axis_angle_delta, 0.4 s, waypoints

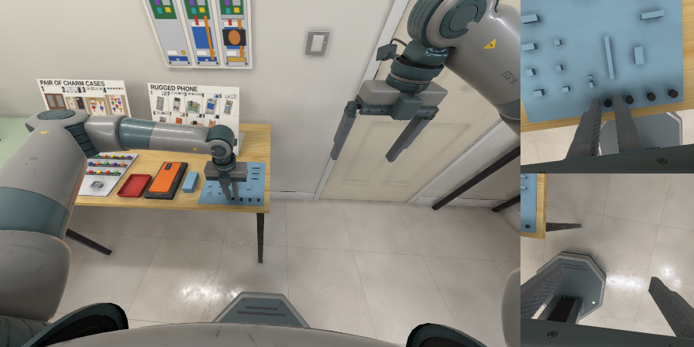R 467 -235 1088, 0 0 -100, 0 -100 0, 128. L 499 128 831, 0 0 -100, 0 -100 0, 19. Base. Camera 134 3 1380, 66 3 -75, 5 -100 0

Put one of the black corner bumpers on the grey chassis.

right position: 0.0 0.0 0.0
left position: -0.1 0.0 -0.7
base: 0.0 0.0 0.0
